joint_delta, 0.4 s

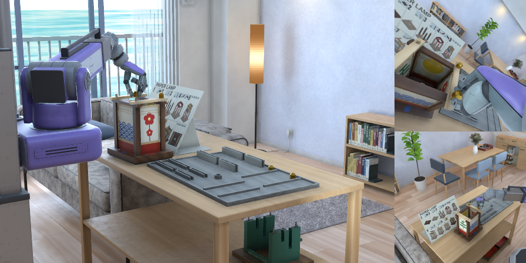R joints -51 97 120 -33 -81 62, 530 458 1067, -1 -3 -100, 98 -18 -1, 14, tips 16 32 122, 24 61 122, 7 60 123, -8 29 64, -17 31 57. Torso joints 696. Base. Camera -507 -1617 1399, 53 82 -21, 84 -54 -1

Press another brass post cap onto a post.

R499492502499499500486t501518494i498493498m499488495r500500498l500500501 B500500500
